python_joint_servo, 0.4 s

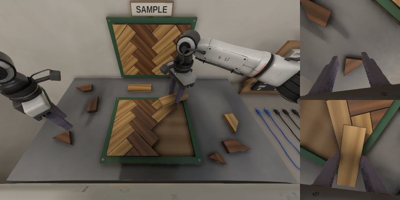R joints 83 28 -83 89 -97 94 -53, 497 -121 86, 1 -1 -100, 92 39 0, 49. L joints 118 78 -121 125 93 -84 -1, 350 346 102, 0 0 -100, -71 -70 0, 55. Torso joints 387. Base. Head 0 52. Camera 146 0 499, 62 0 -78, 0 -100 0
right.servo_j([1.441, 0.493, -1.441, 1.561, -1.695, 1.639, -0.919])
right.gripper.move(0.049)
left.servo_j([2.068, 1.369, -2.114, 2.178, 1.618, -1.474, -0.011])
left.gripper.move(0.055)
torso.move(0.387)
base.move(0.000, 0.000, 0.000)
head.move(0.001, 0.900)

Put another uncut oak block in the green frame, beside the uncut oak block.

right.servo_j([1.400, 0.513, -1.466, 1.918, -1.699, 1.641, -0.911])
right.gripper.move(0.039)
left.servo_j([2.068, 1.369, -2.115, 2.178, 1.617, -1.474, -0.010])
head.move(-0.001, 0.899)
